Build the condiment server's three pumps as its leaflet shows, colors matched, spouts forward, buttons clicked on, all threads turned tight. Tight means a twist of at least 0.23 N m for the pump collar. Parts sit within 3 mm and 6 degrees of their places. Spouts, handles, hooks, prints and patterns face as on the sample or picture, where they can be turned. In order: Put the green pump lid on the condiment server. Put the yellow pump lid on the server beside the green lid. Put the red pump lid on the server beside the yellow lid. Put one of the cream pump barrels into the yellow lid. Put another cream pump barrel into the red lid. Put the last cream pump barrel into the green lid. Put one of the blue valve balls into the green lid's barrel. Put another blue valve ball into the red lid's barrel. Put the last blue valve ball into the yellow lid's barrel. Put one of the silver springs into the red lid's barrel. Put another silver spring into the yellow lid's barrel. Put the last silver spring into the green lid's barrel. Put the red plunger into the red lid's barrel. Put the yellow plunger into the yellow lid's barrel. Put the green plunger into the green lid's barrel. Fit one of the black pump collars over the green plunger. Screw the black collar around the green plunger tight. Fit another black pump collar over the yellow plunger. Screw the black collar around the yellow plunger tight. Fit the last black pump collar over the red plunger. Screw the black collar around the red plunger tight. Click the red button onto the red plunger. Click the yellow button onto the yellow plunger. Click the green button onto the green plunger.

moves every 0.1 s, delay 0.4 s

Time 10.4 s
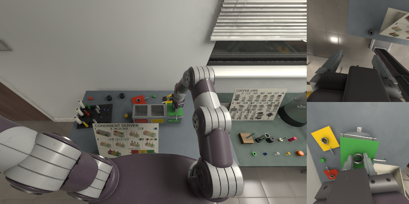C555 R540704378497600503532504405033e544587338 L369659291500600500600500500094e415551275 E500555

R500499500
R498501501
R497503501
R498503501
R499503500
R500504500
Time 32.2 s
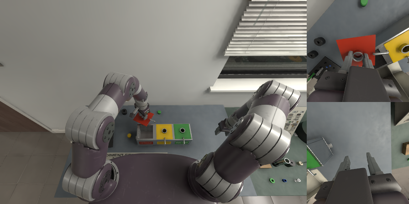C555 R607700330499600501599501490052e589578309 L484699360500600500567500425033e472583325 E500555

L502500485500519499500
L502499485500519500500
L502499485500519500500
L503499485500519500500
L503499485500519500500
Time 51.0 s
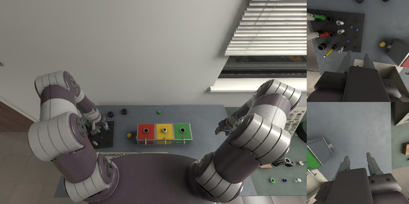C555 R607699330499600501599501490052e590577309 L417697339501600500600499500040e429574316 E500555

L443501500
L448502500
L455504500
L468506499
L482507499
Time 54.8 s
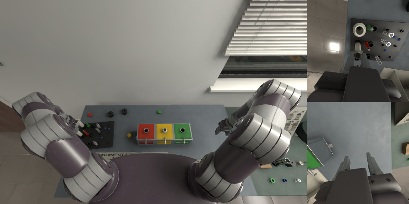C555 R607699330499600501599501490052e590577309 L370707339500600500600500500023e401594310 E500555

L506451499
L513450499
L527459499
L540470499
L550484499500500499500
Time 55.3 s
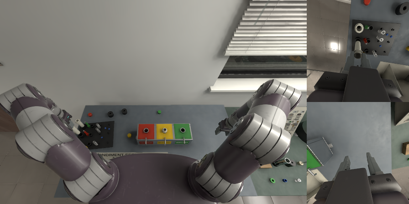C555 R607699330499600501599501490052e590577310 L371688339499600500600501500023e404579307 E500555

L554494498
L556499498
L556501498
L555502499
L556502498
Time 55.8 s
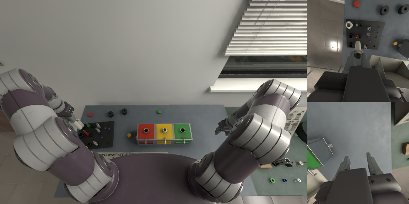C555 R607699330499600501599501490052e590577310 L386670339499600500600501501023e417561303 E500555

L555501498
L556501498500500499500
L556501499
L555501499
L555501498
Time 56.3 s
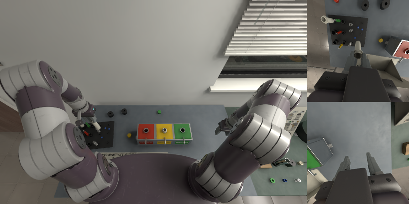C555 R607699330499600501599501490052e590577310 L416671339499600500600501501023e433555304 E500555

L555502498500500499500
L555502499
L556501499
L555501498
L555502498
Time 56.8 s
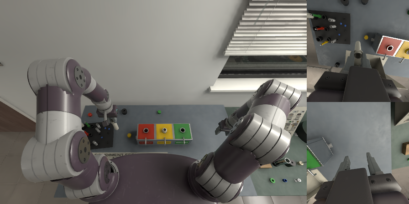C555 R607699330499600501599501490052e589577310 L445671339499600500600501501023e449553304 E500555

L550504499
L543506499
L530507499
L516507499
L506505499
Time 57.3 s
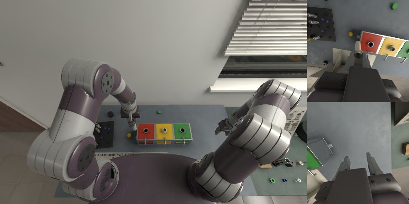C555 R607699330499600501599501490052e589577310 L475672338499600500600501501023e465554305 E500555

hold
hold
hold
hold
hold
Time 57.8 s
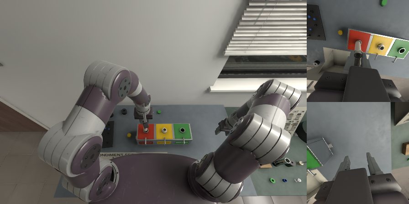C555 R606699330499600501599501490052e589577310 L488676338500600500600500501023e473558307 E500555

hold
L498499499
hold
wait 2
L500500499
L501502498
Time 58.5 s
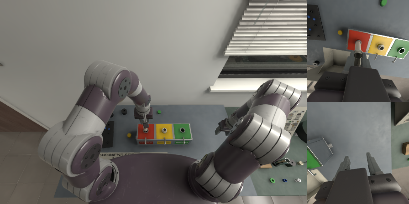C555 R607699330499600501599501490052e589577310 L488676338500600500600500501023e474558307 E500555

L501503497
L500504497
L500504498
L499504499
L499504499
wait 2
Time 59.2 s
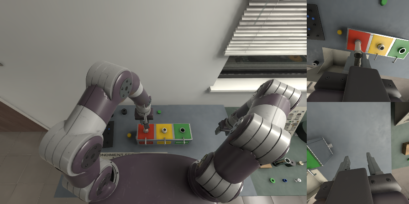C555 R607699330499600501599501490052e589577310 L489677338500600500600500501023e474559307 E500555

hold
L499503499
L499509499
L499518500
L499525500
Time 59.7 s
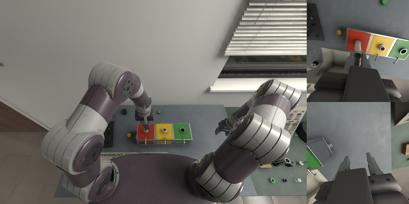C555 R607699330499600501599501490052e589577310 L489679338500600500600500501023e475560308 E500555

L498529499
L498531499
L499530499
L499528498
L499520499
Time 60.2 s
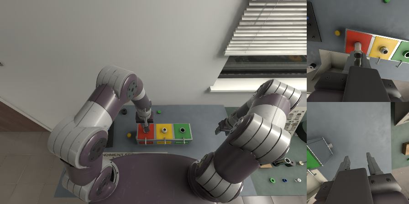C555 R607699330499600501599501490052e589577310 L489688338500600500600500501023e476566312 E500555

L499512499501500500517
L499505499
hold
hold
hold
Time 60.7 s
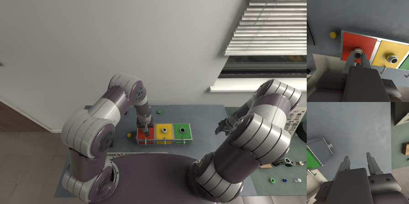C555 R607699330499600501599501490052e589577309 L489702338500600500600500501023e479578318 E500555

hold
L499494499
L497488499
L489485501
L477486502
L462490505
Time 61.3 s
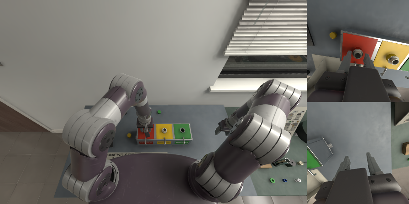C555 R607699330499600501599501490052e589577309 L489703338500600500600500501040e480579318 E500555

L452495506
L446498507
L445499507
L444500507
L445500507
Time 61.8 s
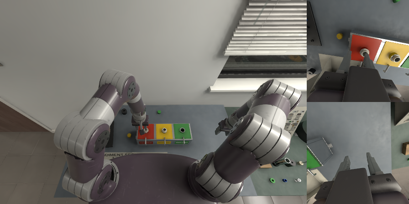C555 R606699330499600501599501490052e589577310 L480697340500600501600500501040e472574318 E500555

L445500508
L444500508
L445500507
L445500507
L444500508500500501500
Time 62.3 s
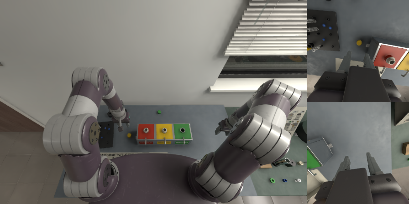C555 R607699330499600501599501490052e590577309 L452697344501600500600499501040e451573321 E500555

L444500508
L444500508
L444500508
L444500508
L445500508
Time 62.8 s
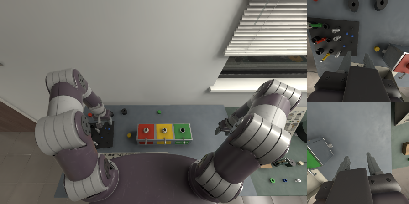C555 R607699330499600501599501490052e590577309 L423697348501600500600499501040e432576320 E500555

L445501508
L446501508
L450503507
L457504506
L471506504
